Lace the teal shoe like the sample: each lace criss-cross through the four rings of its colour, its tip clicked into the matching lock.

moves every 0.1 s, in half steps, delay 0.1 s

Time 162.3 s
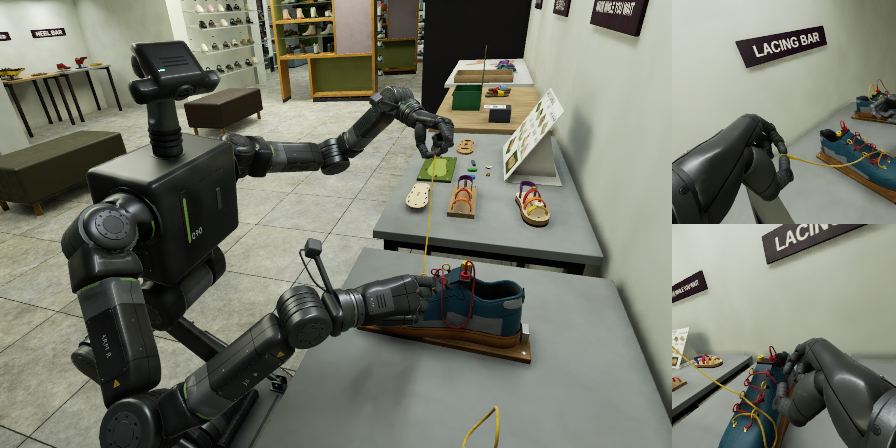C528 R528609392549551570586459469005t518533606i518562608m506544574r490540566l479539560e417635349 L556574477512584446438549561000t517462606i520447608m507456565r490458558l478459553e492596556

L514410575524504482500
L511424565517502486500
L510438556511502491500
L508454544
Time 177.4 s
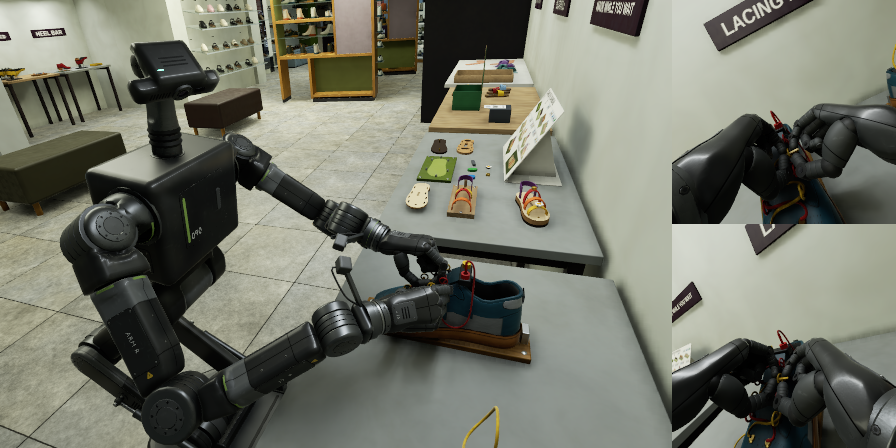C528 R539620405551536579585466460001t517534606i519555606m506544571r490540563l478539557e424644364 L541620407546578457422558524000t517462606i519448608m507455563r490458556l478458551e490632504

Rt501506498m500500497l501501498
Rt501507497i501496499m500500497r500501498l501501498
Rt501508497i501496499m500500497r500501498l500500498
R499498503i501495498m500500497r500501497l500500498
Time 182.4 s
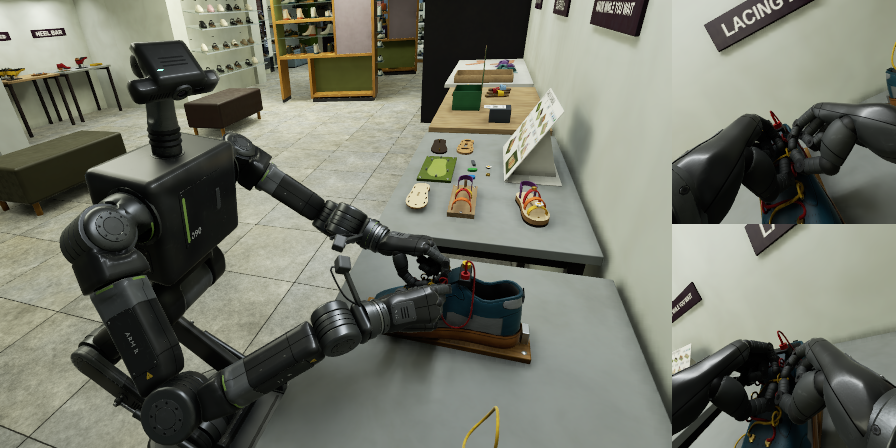C528 R539620404551536579585466460000t517539606i519554608m507545563r490543556l478542551e423644364 L540620406546578458423559524005t517467606i518438608m506456574r490461566l478461559e489632504

R490496474497500499500 L487472514498502501500r500499504
R482490460493498499500t500504498i500496497 L487464521494506506500t500500501r500499501
R476482449488498500500t500503498i500497498m500500501 L493464529487510509500t500499500r500500498
R471474439481496499500r500499501l501499501 L506468540479516516500r500500498
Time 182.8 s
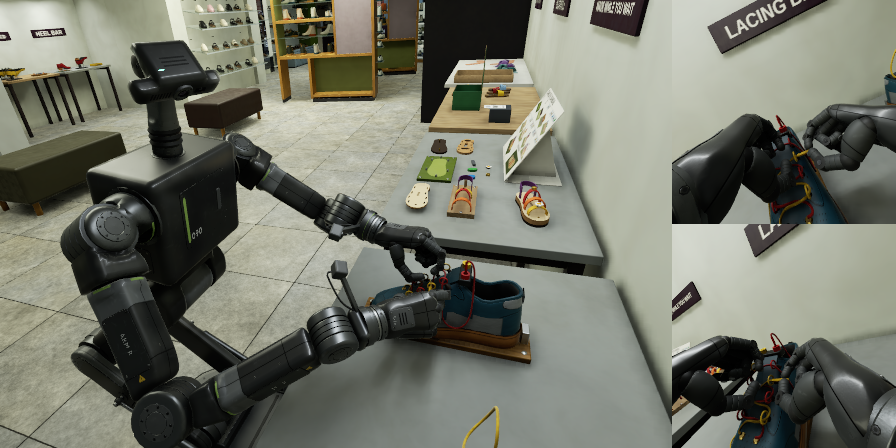C528 R536618396550540577586464463000t517539606i519554608m507545563r490543556l478542551e420641358 L539614411541577451421557524005t518468607i518439608m506456574r490460568l478461559e490631507

R467466432473496501500t501503499m500499502 L516474550472520520500r500500498
R462454427466494500500 L523476558468524525500r500500498
R459438426462494501500 L527478561464528527500e497486591
R455420431459492500500 L528478560463528527500r500500499e497478591
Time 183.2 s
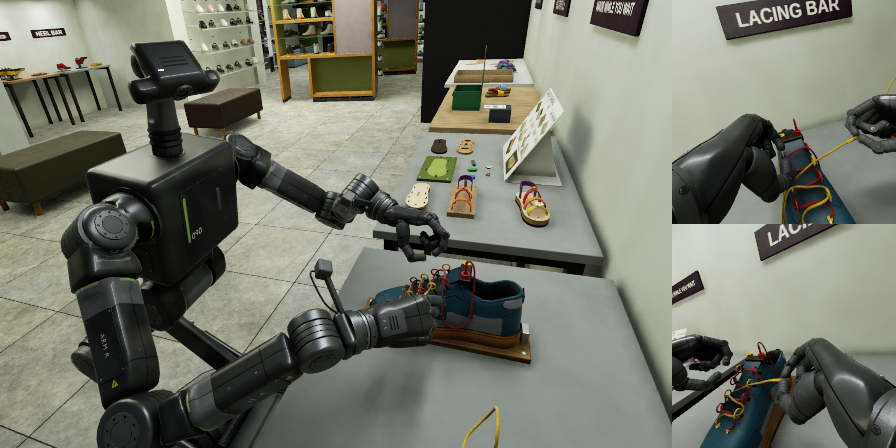C528 R529611383548554569587458473000t517539606i519554608m507544565r490542557l479541552e416631345 L542610419522571433417550526005t518467607i518439608m506456574r490460566l478461559e490630522

R452406433454492500500t501504498i501496498 L528478560463528527500
R448398435452492499500m500500499 L527478561463528527500
R447396438450492500500 L525480553467524523500
R447394438450492500500l500500499 L517486534478514514500
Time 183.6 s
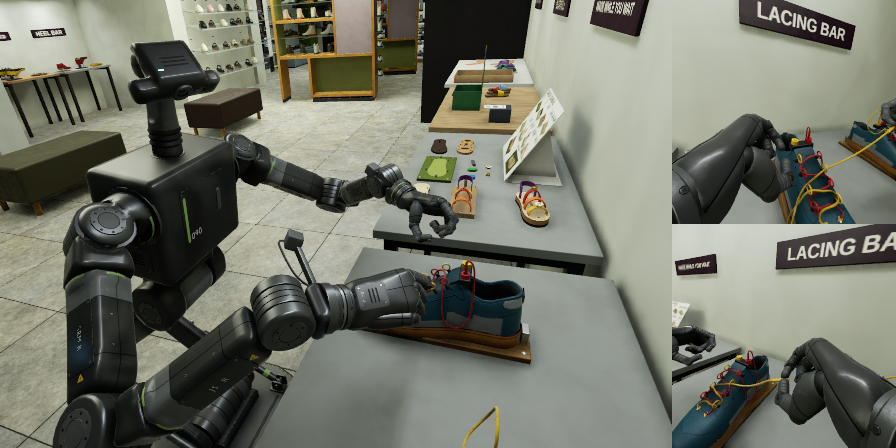C528 R520594369545573551587452492000t517539606i519553608m507544564r490542557l479541552e414615334 L547606429497555416414542530005t518467607i518439608m506456574r490460566l478461559e489624537

R447394438450490500500t500503498i500497498
R446398436452492499500m500500501l500500501
R450404438456492499500
R454414445463494500500r500500501
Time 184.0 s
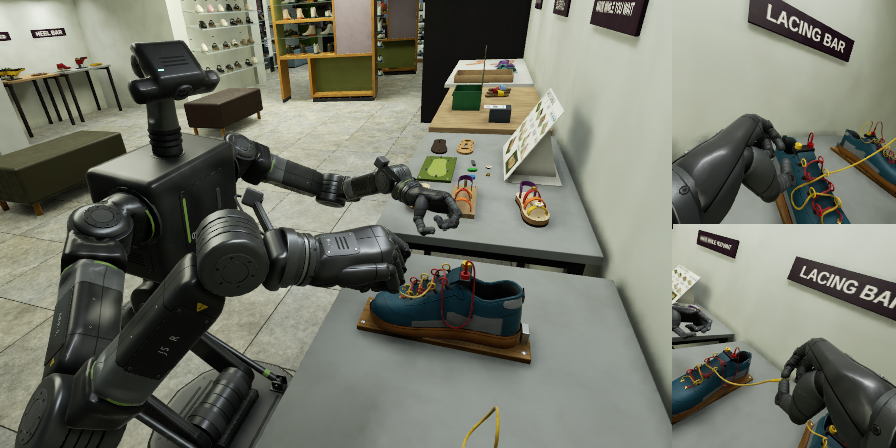C528 R510575356543586528587453512000t517538606i519553608m507544564r490542557l478541552e414599328 L547605431494551414414541531005t518467607i518439608m506456574r490460566l478461559e489624539

R460424452473496501500
R467440457485498502500
R473454464
R484474479497500499500
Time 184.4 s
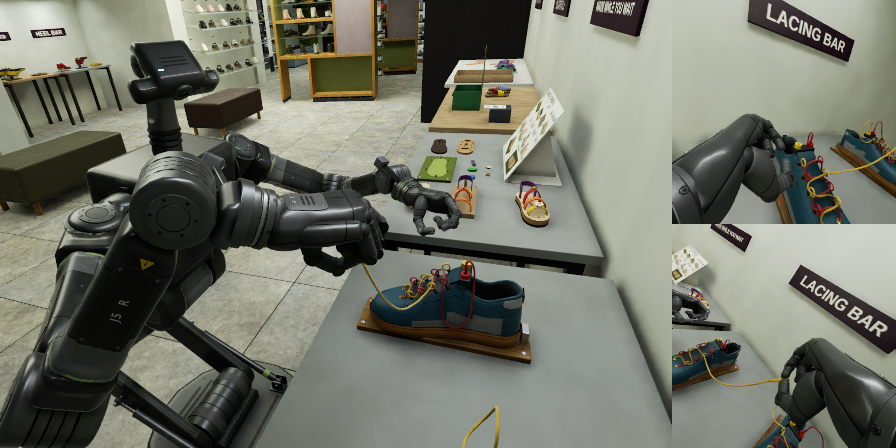C528 R503563346542589518587455520000t517538606i519553608m507544565r490542558l478541553e414591327 L547605431494551414414541531005t518467607i518439608m506456574r490460566l478461559e489624539

hold
hold
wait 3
L497496504
hold
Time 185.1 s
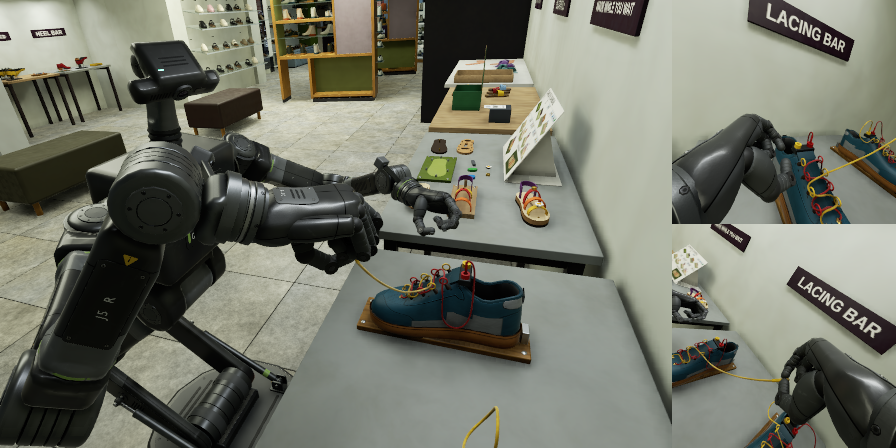C528 R502562345542589517587455520000t517538606i519553608m507544565r490542558l478541553e413590326 L547605431494551414414541531005t518467607i518439608m506456574r490460566l478461559e489624539

hold
hold
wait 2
R514546517479496500500
R529594532459492500500
